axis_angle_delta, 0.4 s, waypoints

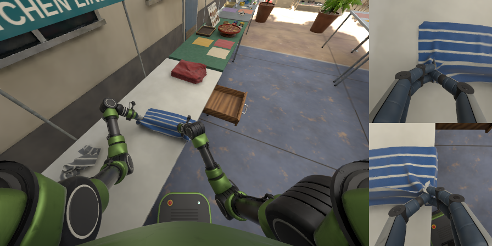R 536 -15 907, 41 -14 -90, -31 -95 0, 0, tips 0 -8 144, 12 0 146, -12 1 145. L 649 330 907, 42 -13 -90, -31 -95 0, 0, tips 0 7 142, 12 0 145, -12 -2 145. Base. Head 0 55. Camera 106 1 1620, 57 0 -82, 0 -100 0

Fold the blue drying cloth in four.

right position: -0.2 0.1 0.1; rotation: -0.55 -0.83 -0.14 0.1; thumb: 0.0 3.0 -2.0; index: 0.0 -2.5 -1.5; middle: 0.0 -2.1 -1.3
left position: -0.2 0.1 0.2; rotation: -0.24 -0.96 -0.17 0.1; thumb: 0.0 -2.4 -1.5; index: 0.0 2.1 -1.3; middle: 0.0 2.3 -1.4
base: 2.9 -1.0 0.0
head: 0.0 -0.2
